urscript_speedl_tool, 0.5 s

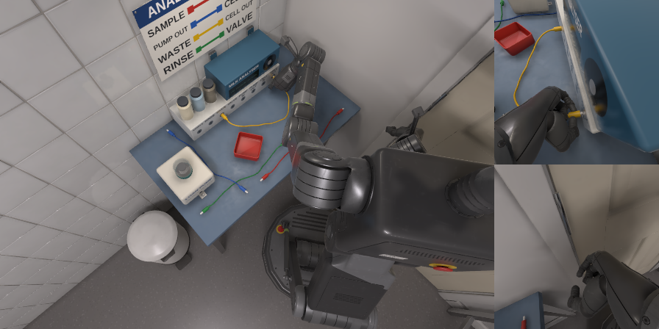R 514 827 473, -18 70 69, 98 18 8, 9, tips 17 30 106, 18 64 107, 6 44 74, -10 40 66, -22 39 60. L 129 928 763, -12 79 61, 62 -42 66, 0, tips 11 -42 103, 18 -62 107, 7 -45 62, -10 -43 56, -22 -41 51. Base. Camera 958, 1 93 38, 100 -1 0

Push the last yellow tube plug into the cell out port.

speedl(in_tool([0.000, -0.001, -0.001, 0.00, 0.00, 0.00]), a=5) # right
rq_move(230) # right
set_thumb([0.000, 0.000, 0.000]) # right
set_index([0.000, 0.000, 0.000]) # right
set_middle([0.000, 0.000, 0.000]) # right
set_ring([0.000, 0.000, 0.000]) # right
set_little([0.000, 0.000, 0.000]) # right
speedl(in_tool([0.001, 0.004, -0.007, 0.03, -0.07, -0.03]), a=5) # left
rq_move(255) # left
set_thumb([0.000, 0.000, 0.000]) # left
set_index([0.000, 0.000, 0.000]) # left
set_middle([0.000, 0.000, 0.000]) # left
set_ring([0.000, 0.000, 0.000]) # left
set_little([0.000, 0.000, 0.000]) # left
set_base([0.000, 0.000, 0.000])
